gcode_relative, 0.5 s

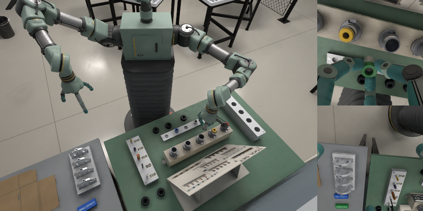R 398 -336 318, 0 0 -100, 0 100 0, 142, tips 0 -82 147, 71 41 147, -71 41 147. L 479 305 177, -1 0 -100, 93 -37 -1, 19, tips 0 16 147, 16 -9 146, -16 -9 146. Base. Camera 980 32 1044, -59 2 -80, 3 100 1

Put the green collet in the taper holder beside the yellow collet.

T1 G91 G1 X-0.1 Y-0.8 Z-0.2
T2 G91 G1 X25.6 Y-10.3 Z-2.5 A0.0 B0.0 C0.0 S4.5
